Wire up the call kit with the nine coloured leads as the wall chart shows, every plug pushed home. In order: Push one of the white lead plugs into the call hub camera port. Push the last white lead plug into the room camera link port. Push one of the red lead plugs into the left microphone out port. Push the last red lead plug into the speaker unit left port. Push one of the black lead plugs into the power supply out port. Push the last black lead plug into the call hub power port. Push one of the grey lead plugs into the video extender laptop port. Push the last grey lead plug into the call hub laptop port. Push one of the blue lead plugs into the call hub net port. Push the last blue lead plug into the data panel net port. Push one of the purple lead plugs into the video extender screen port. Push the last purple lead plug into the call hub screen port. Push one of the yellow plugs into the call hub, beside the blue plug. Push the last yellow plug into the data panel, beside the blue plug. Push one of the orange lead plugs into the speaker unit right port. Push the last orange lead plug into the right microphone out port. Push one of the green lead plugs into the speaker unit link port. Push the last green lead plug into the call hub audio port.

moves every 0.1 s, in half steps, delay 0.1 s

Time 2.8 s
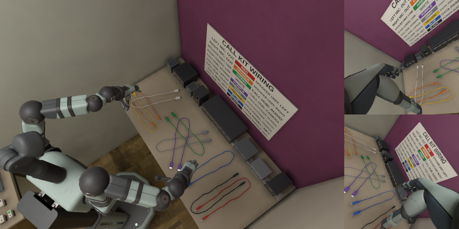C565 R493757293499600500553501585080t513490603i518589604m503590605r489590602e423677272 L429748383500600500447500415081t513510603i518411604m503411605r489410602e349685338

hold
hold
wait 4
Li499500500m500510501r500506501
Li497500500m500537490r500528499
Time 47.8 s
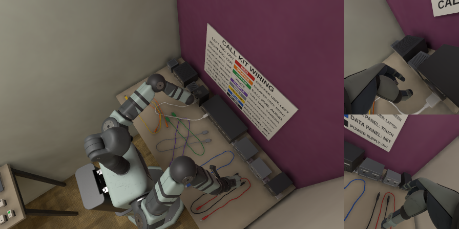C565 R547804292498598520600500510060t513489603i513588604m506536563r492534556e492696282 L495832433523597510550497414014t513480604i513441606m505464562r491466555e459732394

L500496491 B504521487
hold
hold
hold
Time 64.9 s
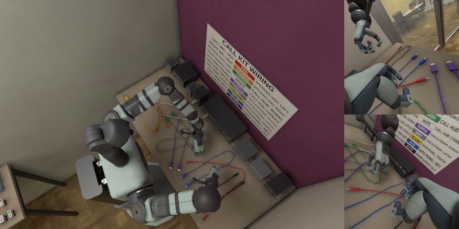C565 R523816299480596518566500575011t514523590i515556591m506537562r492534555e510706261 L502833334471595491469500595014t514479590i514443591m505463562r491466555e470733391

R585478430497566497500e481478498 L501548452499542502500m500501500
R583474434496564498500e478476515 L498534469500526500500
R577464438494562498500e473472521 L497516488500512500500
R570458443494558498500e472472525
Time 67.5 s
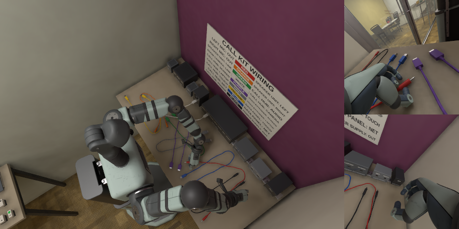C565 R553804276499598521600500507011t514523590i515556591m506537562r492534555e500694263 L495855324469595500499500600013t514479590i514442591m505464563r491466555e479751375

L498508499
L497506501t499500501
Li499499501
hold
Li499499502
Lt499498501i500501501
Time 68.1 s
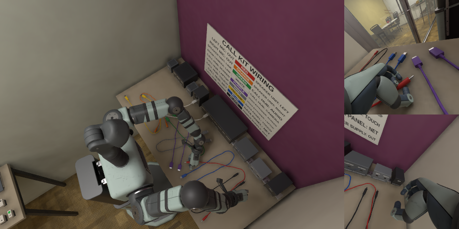C565 R553804276499598521600500507011t514523590i515556591m506537562r492534555e500694263 L495856324469595500499500600013t515479590i514443591m505464562r491466555e479753374

L497504501t499496501i500504501
hold
Lt500496501i501504501
L495504502i500504501
Lt499497500i500504500
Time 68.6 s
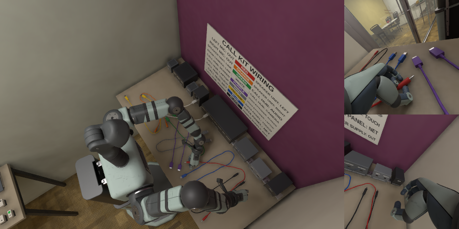C565 R553804276499598521600500507011t514523590i515556591m506537562r492534555e500694263 L495856324469595500499500600008t515476590i515447591m505464562r491466555e479753374

L496504500i500505500
Lt499497500i500505500
hold
Lt499500500i500501500
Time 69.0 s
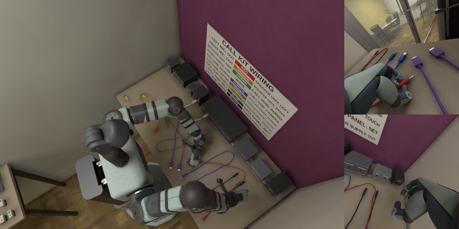C565 R553804276499598521600500507011t514523590i515556591m506537562r492534555e500694263 L495856324469595499499500600003t515473590i515452591m505464562r491466555e479753374

Lt500494497i501506496m500500498r500500499
Lt501488494i502511493m500500497r500500497
Lt502486493i503513492
L497498501t502486494i502513493m500500497
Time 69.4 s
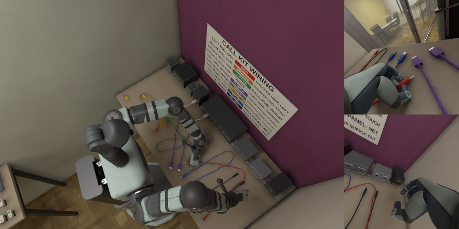C565 R553804276499598521600500507011t514523590i515556591m506537562r492534555e500694263 L495856324469595500499500600001t515472589i518453590m505464560r491466553e479753374

L497492501m500500497r500500498
L497478501r500500498
L497450501499498502500t501491497i502508496m500500497r500500498
L502424501499492506500t501494498i501506497r500499498
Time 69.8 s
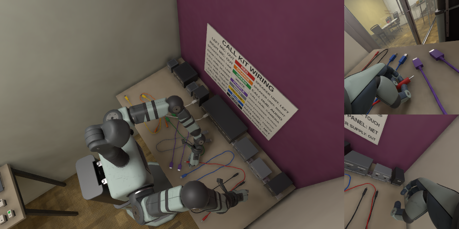C565 R553804276499598521600500507011t514523590i515556591m506537562r492534555e500694263 L495853324469595499498500600000t515471589i516453591m505464557r491466551e479751374

L506400502499482513500m500500497r500499498
L508384506498474521500r500499498e476440546
L512380507494466528500t501492497i501507496m500499498r500499498
L514380508491462531500t501492496
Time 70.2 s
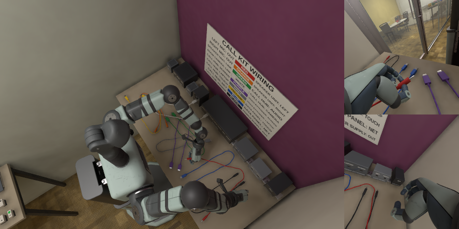C565 R553804276499598521600500507011t514523590i515556591m506537562r492534555e500694263 L496830325458591493483500599001t515472590i515453591m505464554r491465548e475737381

L514378508488460532500r500499499
L514380508488460532500t502490495i502509495m500499499r500499499
L513382510485460529500t502489495i502510494
L511382509484460528500t501492497i501507496
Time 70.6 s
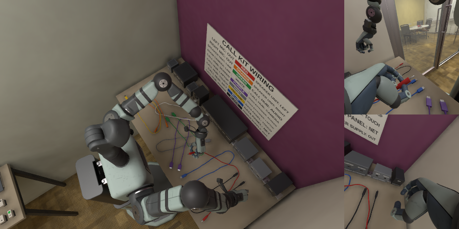C565 R553804276499598521600500507011t514523590i515556591m506537562r492534555e500694263 L500804326444578471454500589002t515472590i516453591m505462553r491464547e466728393

L511380509481460529500t501494498i500506497
L511378509478460525500
L511382509476460525500i501507496
L511382509475460522500
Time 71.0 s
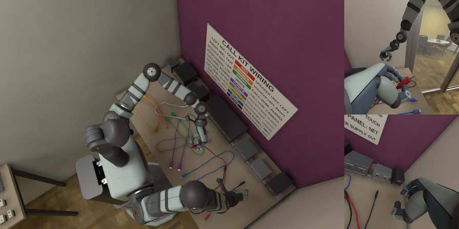C565 R553804276499598521600500507011t514523590i515556591m506537562r492534555e500694263 L503777327444560443430501571002t515472590i516453592m505462552r491464547e454725405

L509382508473460521500
L508380506472460518500i501506497e446512538
L508380506471458516500
L508382508470458513500
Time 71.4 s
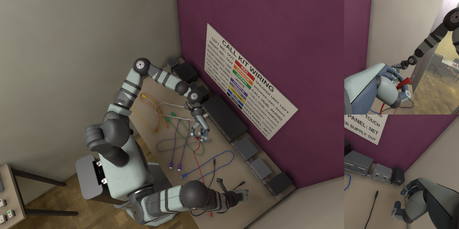C565 R553804276499598521600500507011t514523590i515556591m506537562r492534555e500694263 L506750328458538418411501546002t515472590i516453591m505462552r491464547e442726414

L508382506468460512500
L507382505467460510500
L507382503467460505500
L507380503466460503500
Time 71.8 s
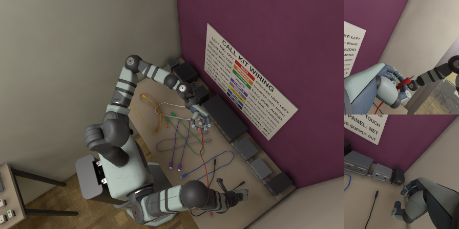C565 R553804276499598521600500507011t514523590i515556591m506537562r492534555e500694263 L509723330483514402401500517002t515472590i516453592m505462552r491464547e432725418

L507380503467460501500
L506382502468460499500
L506382501467458496500t502493497i501507496e494464484
L507380499468458493500
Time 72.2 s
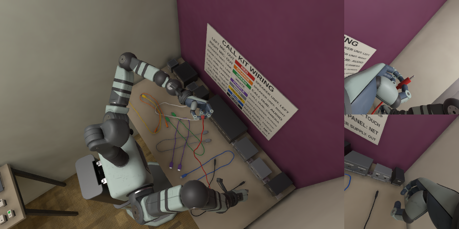C565 R553804276499598521600500507011t514523590i515556591m506537562r492534555e500694263 L512697331513489401401500486002t515472590i516453592m505462552r491464547e426718418

L507380499469460491500t502491496i501508495
L507380499468460488500t502489495i501510494
L509380500469458486500t501488494i501511493
L509382500471458485500t502487493i502513492
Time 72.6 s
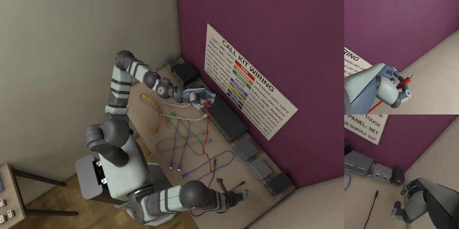C565 R553804276499598521600500507011t514523590i515556591m506537562r492534555e500694263 L515670331540465415410501457002t516472590i516453591m505462552r491464547e426707411

L507386499474460484500t502486492i502514491
L505402498479466484500e523448432
L505428498484474487500
L504458500491484492500
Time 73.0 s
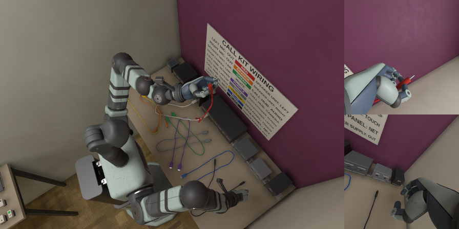C565 R553804276499598521600500507011t514523590i515556591m506537562r492534555e500694263 L517646332555446436424501435001t516471590i516453591m505462552r491464547e429693396

L501480503t501489495i502511494
L497494503498498499500t501494498i501506497
Lt501495498
hold
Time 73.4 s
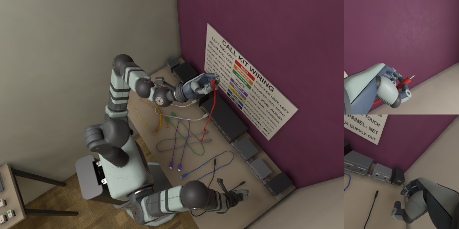C565 R553804276499598521600500507011t514523590i515556591m506537562r492534555e500694263 L518643332556443441428500431002t516472590i516453592m505462552r491464547e430690391

hold
hold
L496500498
L496500498
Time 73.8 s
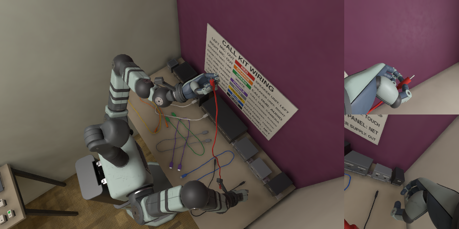C565 R553804276499598521600500507011t514523590i515556591m506537562r492534555e500694263 L518643332556443440428500431002t516472590i516453592m505462552r491464547e430690391

hold
hold
hold
hold
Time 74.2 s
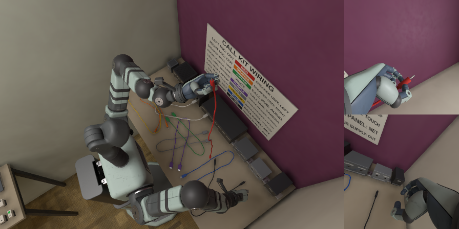C565 R553804276499598521600500507011t514523590i515556591m506537562r492534555e500694263 L518643332556443440427500431002t516472590i516453592m505462552r491464547e431690391

hold
hold
hold
hold
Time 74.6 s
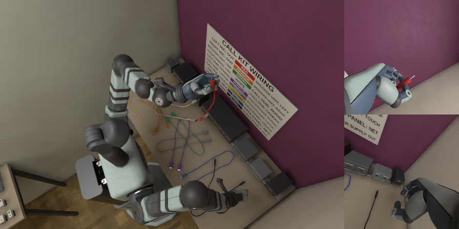C565 R553804276499598521600500507011t514523590i515556591m506537562r492534555e500694263 L518643332556443440427500431002t516472590i516453592m505462552r491464547e431690391

hold
hold
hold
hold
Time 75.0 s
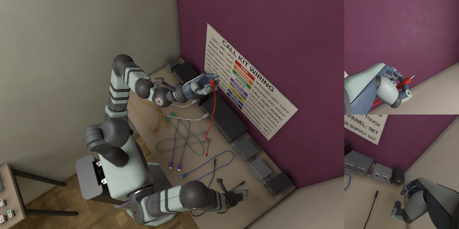C565 R553804276499598521600500507011t514523590i515556591m506537562r492534555e500694263 L518643332556443440427500431002t516472590i516453592m505462552r491464547e431690391

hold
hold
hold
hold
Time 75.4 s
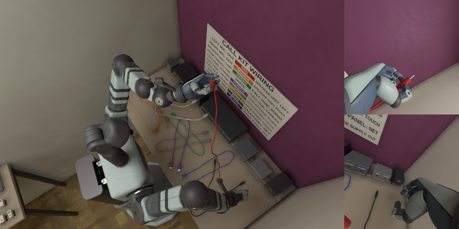C565 R553804276499598521600500507011t514523590i515556591m506537562r492534555e500694263 L518643332556443440427500431002t516472590i516453592m505462552r491464547e431690391

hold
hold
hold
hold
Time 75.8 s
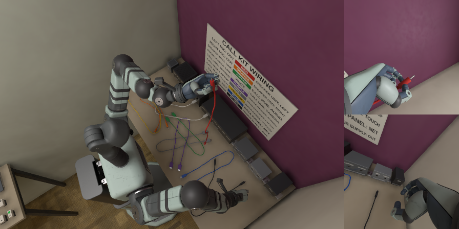C565 R553804276499598521600500507011t514523590i515556591m506537562r492534555e500694263 L518643332556443440427500431002t516472590i516453592m505462552r491464547e431690391

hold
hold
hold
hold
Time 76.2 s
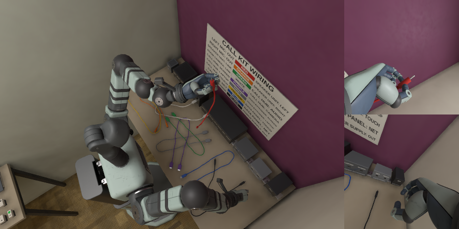C565 R553804276499598521600500507011t514523590i515556591m506537562r492534555e500694263 L518643332556443440427500431002t516472590i516453592m505462552r491464547e431690391

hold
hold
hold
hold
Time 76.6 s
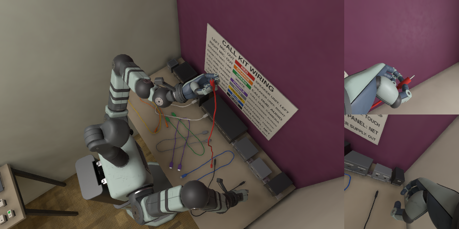C565 R553804276499598521600500507011t514523590i515556591m506537562r492534555e500694263 L518643332556443440427500431002t516472590i516453592m505462552r491464547e431690391

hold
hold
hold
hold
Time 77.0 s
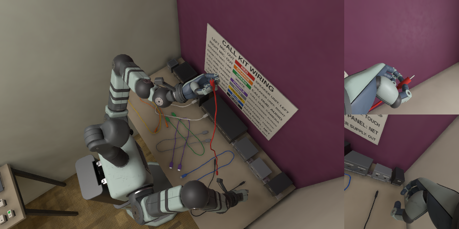C565 R553804276499598521600500507011t514523590i515556591m506537562r492534555e500694263 L518643332556443440427500431002t516472590i516453592m505462552r491464547e431690391

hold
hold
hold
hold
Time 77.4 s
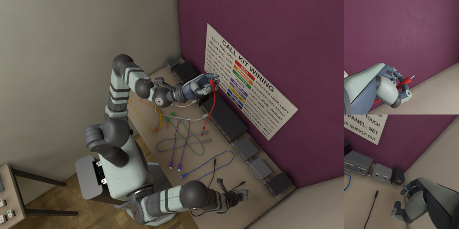C565 R553804276499598521600500507011t514523590i515556591m506537562r492534555e500694263 L518643332556443440427500431002t516472590i516453592m505462552r491464547e431690391

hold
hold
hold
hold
